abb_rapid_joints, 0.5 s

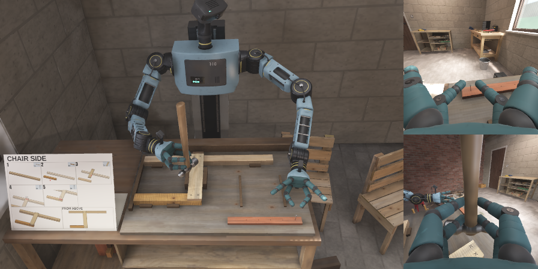R joints 41 24 -29 81 104 -39 29, 658 -50 224, 53 85 0, 85 -53 0, 16, tips 19 -16 130, 19 17 130, -19 17 131, -19 -17 130. L joints 75 50 -106 63 -75 -23 -100, 744 358 101, 98 -16 -11, -16 -99 0, 112, tips 18 91 117, 19 -91 117, -19 -17 131, -19 16 131. Torso joints 644. Base. Camera 1602 116 1083, -79 -8 -61, -6 100 -6
T_ROB_R: MoveAbsJ [40.7,23.8,-28.5,80.5,104.3,-38.8,29.0], vmax, fine, tool0;
T_ROB_R: g_MoveTo 16.1;
T_ROB_R: Set_thumb [18.8,-15.5,130.0];
T_ROB_R: Set_index [18.6,16.8,130.3];
T_ROB_R: Set_middle [-18.6,17.2,130.9];
T_ROB_R: Set_ring [-18.6,-16.8,130.5];
T_ROB_L: MoveAbsJ [74.8,50.1,-105.7,63.4,-75.2,-23.1,-100.2], vmax, fine, tool0;
T_ROB_L: g_MoveTo 111.7;
T_ROB_L: Set_thumb [18.4,90.6,116.6];
T_ROB_L: Set_index [18.6,-90.6,116.6];
T_ROB_L: Set_middle [-18.6,-17.0,131.1];
T_ROB_L: Set_ring [-18.6,16.5,131.3];
Set_torso [643.8];
Set_base [0.0,0.0,0.0];

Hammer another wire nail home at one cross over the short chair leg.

T_ROB_R: MoveAbsJ [42.4,23.4,-29.6,79.7,101.4,-35.7,31.8], vmax, fine, tool0;
T_ROB_R: g_MoveTo 1.0;
T_ROB_R: Set_thumb [18.5,9.5,116.4];
T_ROB_R: Set_index [17.6,-19.2,107.4];
T_ROB_R: Set_middle [-19.6,-21.6,105.9];
T_ROB_R: Set_ring [-19.6,20.3,106.5];
T_ROB_L: MoveAbsJ [74.8,50.2,-105.7,63.6,-75.2,-23.2,-100.2], vmax, fine, tool0;
T_ROB_L: Set_thumb [18.4,91.0,116.5];
T_ROB_L: Set_index [18.6,-90.0,116.3];
T_ROB_L: Set_ring [-18.6,16.4,131.4];
